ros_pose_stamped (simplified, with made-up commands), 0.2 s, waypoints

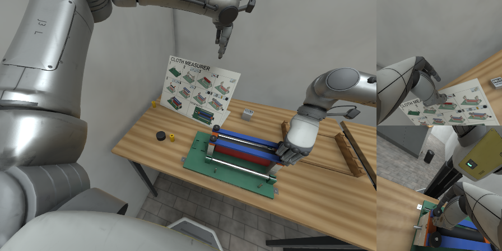R 457 -207 141, 0 0 -100, -97 25 0, 14, tips 15 29 134, 17 72 136, 7 47 80, -11 43 71. L 765 107 341, 0 0 -100, -100 -1 0, 24, tips 14 -23 134, 16 -79 136, 7 -47 80, -11 -43 71. Base. Camera 131 27 543, 64 24 -73, 35 -94 0
right_pose: {position: {x: 0.4568, y: -0.2066, z: 0.1408}, orientation: {x: -0.610, y: 0.792, z: 0.000, w: 0.001}}
right_gripper: {position: 0.0136}
right_thumb: {thumb_x: 0.0151, thumb_y: 0.0294, thumb_z: 0.1343}
right_index: {index_x: 0.0166, index_y: 0.0717, index_z: 0.1357}
right_middle: {middle_x: 0.0070, middle_y: 0.0468, middle_z: 0.0796}
right_ring: {ring_x: -0.0107, ring_y: 0.0434, ring_z: 0.0711}
left_pose: {position: {x: 0.7645, y: 0.1068, z: 0.3414}, orientation: {x: 0.710, y: -0.705, z: 0.001, w: 0.001}}
left_gripper: {position: 0.0240}
left_thumb: {thumb_x: 0.0140, thumb_y: -0.0226, thumb_z: 0.1341}
left_index: {index_x: 0.0162, index_y: -0.0788, index_z: 0.1357}
left_middle: {middle_x: 0.0071, middle_y: -0.0467, middle_z: 0.0797}
left_ring: {ring_x: -0.0106, ring_y: -0.0434, ring_z: 0.0715}
base: {forward: 0.0000, left: 0.0000, turn_left: 0.000}

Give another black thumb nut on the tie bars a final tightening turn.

right_pose: {position: {x: 0.4569, y: -0.2067, z: 0.1407}, orientation: {x: -0.610, y: 0.792, z: 0.001, w: 0.001}}
right_gripper: {position: 0.0054}
right_thumb: {thumb_x: 0.0158, thumb_y: 0.0392, thumb_z: 0.1319}
right_index: {index_x: 0.0171, index_y: 0.0620, index_z: 0.1329}
right_middle: {middle_x: 0.0070, middle_y: 0.0470, middle_z: 0.0793}
right_ring: {ring_x: -0.0107, ring_y: 0.0430, ring_z: 0.0706}
left_pose: {position: {x: 0.7647, y: 0.1068, z: 0.3413}, orientation: {x: 0.710, y: -0.705, z: 0.001, w: 0.001}}
left_gripper: {position: 0.0237}
left_thumb: {thumb_x: 0.0138, thumb_y: -0.0225, thumb_z: 0.1341}
left_index: {index_x: 0.0161, index_y: -0.0790, index_z: 0.1349}
left_middle: {middle_x: 0.0071, middle_y: -0.0470, middle_z: 0.0795}
left_ring: {ring_x: -0.0106, ring_y: -0.0430, ring_z: 0.0713}
base: {forward: 0.0000, left: -0.0001, turn_left: 0.000}
